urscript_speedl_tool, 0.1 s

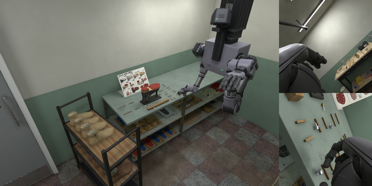R 495 1188 1779, 28 90 34, -75 -1 66, 15, tips 15 26 108, 23 67 110, 5 43 74, -11 40 66, -27 38 60. L 448 499 776, -40 75 -52, 63 64 44, 96, tips 15 12 123, 26 -105 124, 5 -106 125, -16 -106 122, -40 -102 103. Base. Camera 1232, -2 54 84, 100 3 0

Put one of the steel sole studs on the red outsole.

speedl(in_tool([-0.077, 0.051, 0.014, 0.18, -0.37, 0.70]), a=5) # right
rq_move(215) # right
set_thumb([0.000, 0.000, 0.000]) # right
set_index([0.000, 0.000, 0.000]) # right
set_middle([0.000, 0.000, 0.000]) # right
set_ring([0.000, 0.000, 0.000]) # right
set_little([0.000, 0.000, 0.000]) # right
speedl(in_tool([0.000, 0.000, 0.000, 0.00, 0.00, 0.00]), a=5) # left
rq_move(0) # left
set_thumb([0.000, 0.000, 0.000]) # left
set_index([0.000, 0.000, 0.000]) # left
set_middle([0.000, 0.000, 0.000]) # left
set_ring([0.000, 0.000, 0.000]) # left
set_little([0.000, 0.000, 0.000]) # left
set_base([0.000, 0.000, 0.00])
